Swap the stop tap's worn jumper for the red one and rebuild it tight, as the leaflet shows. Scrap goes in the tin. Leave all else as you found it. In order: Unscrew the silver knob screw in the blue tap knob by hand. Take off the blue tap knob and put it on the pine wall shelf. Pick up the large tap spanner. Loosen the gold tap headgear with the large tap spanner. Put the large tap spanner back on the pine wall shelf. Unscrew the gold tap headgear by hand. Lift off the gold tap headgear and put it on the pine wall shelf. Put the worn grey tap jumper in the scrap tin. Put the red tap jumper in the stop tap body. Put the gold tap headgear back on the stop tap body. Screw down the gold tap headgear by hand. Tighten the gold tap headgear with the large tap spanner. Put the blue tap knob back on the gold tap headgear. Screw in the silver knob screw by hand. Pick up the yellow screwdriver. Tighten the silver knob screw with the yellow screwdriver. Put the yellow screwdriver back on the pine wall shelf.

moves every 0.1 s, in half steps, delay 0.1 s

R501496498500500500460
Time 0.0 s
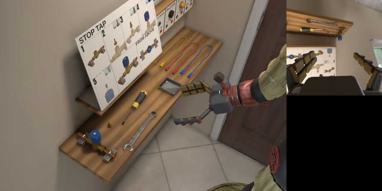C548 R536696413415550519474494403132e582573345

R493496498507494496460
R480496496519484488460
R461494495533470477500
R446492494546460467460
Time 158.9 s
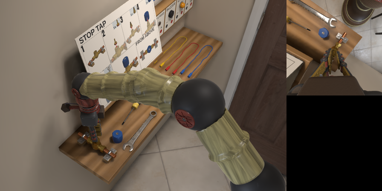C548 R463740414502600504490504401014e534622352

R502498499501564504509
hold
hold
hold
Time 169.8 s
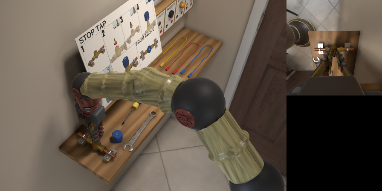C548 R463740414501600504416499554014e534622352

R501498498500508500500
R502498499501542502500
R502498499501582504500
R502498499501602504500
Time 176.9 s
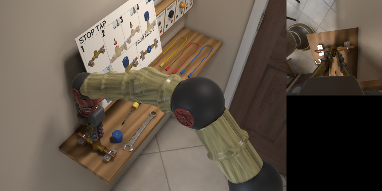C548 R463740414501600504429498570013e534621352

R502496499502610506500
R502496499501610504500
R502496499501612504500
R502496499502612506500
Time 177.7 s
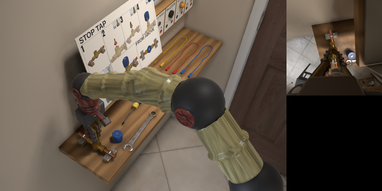C548 R463740414501600504580497560013e534621352

R502496499500604506514
R502496499501566504509
R501496502501526502500
hold
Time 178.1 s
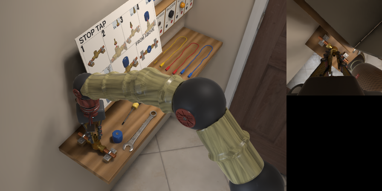C548 R463740414501600504599499516015e534621352

hold
R503498497500500500500
hold
hold
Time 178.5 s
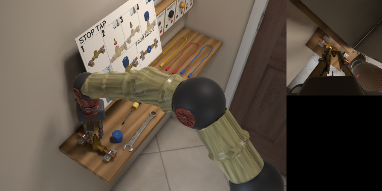C548 R463740414501600504599499515023e534621352

hold
R502492499500482500500
R502486499499460498500
R502476499501434498500
R501472498501414496500
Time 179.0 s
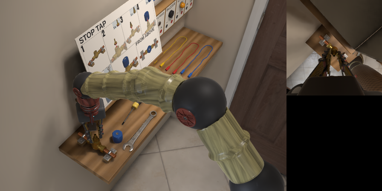C548 R463739414500600504596498528023e535621352

R501468498501400496500
R508472498499396496511
R539486492499404496500
R572504484499416496500
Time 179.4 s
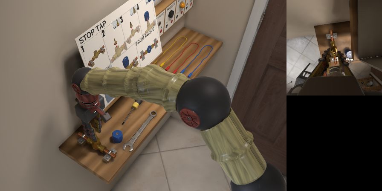C548 R464733414500600504550496587023e538618349

R598516485497424497500
R606522492498426499500
R607530515498424499500
R603532535497420497500
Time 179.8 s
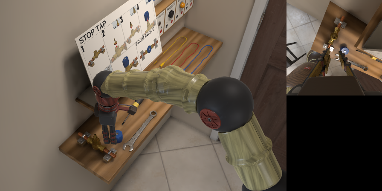C548 R484737412499600503496497600034e549615346

R593532557497418497500
R581528571499422496500
R566524580499432498500
R551522583499440498500
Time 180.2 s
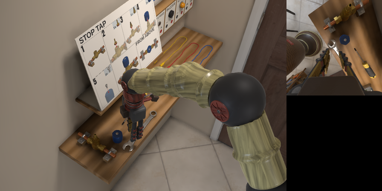C548 R500744422499600501448499586034e552616351

R536516577499452498500
R528512565501462498500
R518506547502472499500
R511504530502480499500
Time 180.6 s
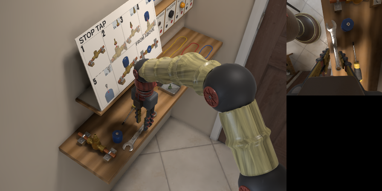C548 R510748439500600499419501559034e551621363

R507500515
hold
hold
Re502514493
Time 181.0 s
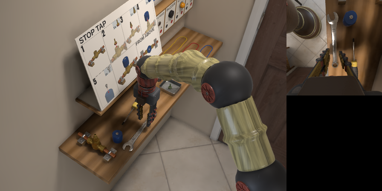C548 R511749442500600499416501554034e551622365

hold
hold
hold
hold
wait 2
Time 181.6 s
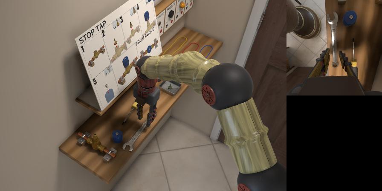C548 R511749442500600500416501554034e551623364

R501494496
hold
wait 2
R499512498
R499528498501498502500
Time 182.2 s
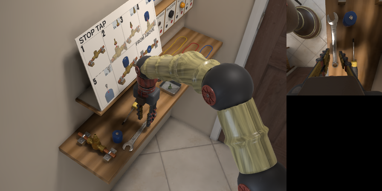C548 R511749442500600500416501554034e551623364

R499534498
R502528499
R501520498
R501516498
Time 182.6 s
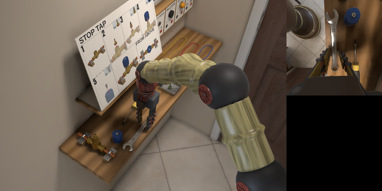C548 R510756442500600499416500554034e550625367

R501508498
hold
R501498498500500500490
R501498498500500500474
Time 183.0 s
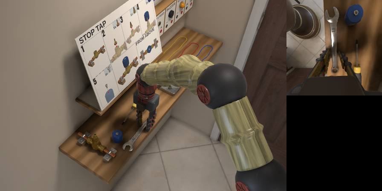C548 R510758442500600500416500554034e550626368

hold
hold
hold
hold
hold
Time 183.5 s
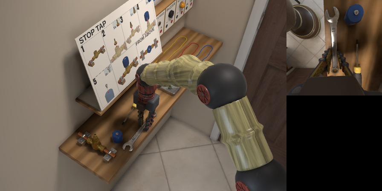C548 R511758442500600500416500554019e549626368

hold
hold
hold
hold
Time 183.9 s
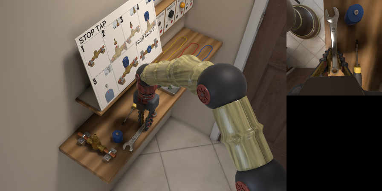C548 R511758442500600500416500554018e549626368

hold
R501476498
R501454496
R503442489500506500500
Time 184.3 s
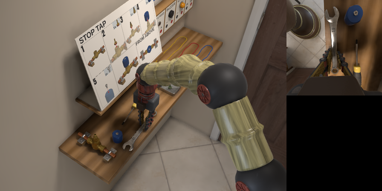C548 R510754442500600500416500554018e550624366

R506450477500516500500
R511466455500534500500
R516476430500554500500
R514482408500572500500
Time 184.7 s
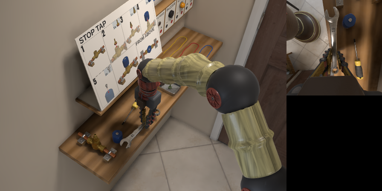C548 R512747434500600501431499572018e554619356

R505482402498582501500
R494482406498586501500
R486484414496586501500
R478484427496578501500
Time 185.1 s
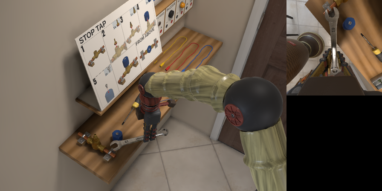C548 R512744414500600501484499599018e559614343

R472486442498568501500
R469488459498554501500
R470490471498540501500
R473492485498524501500
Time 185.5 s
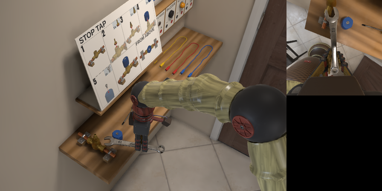C548 R505742405501600501525499597018e559613338

R473494494
R483496499
hold
hold
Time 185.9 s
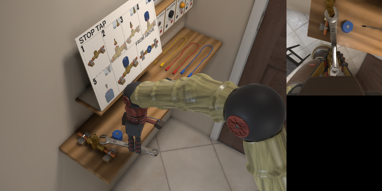C548 R501742404501600500529500596018e557613339

R504496499501500502500
R501496498
R495496497
R491496499
